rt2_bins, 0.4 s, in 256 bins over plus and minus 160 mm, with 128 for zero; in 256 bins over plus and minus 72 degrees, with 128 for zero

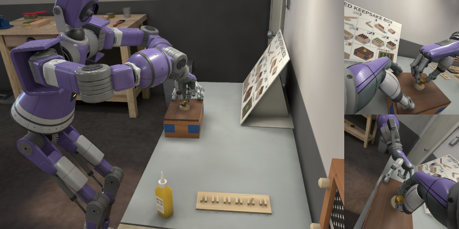R 514 -28 976, -1 0 -100, 23 97 -1, 20, tips 15 28 124, 24 63 126, 7 63 126, -10 40 66. L 510 39 953, 7 -79 -61, -100 -4 -7, 89, tips 19 4 125, 23 -99 126, 9 -99 125, -10 -41 65. Base. Camera 740 -1145 1507, -21 86 -46, 98 21 -6

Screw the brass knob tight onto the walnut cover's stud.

0 128 128 127 127 128 65 247 129 134 126 127 125 127 128 125 127 128 128 126 128 128 128 128 128 128 19 128 128 128 128 128 128 128 128 128 128 128 128 128 128 128
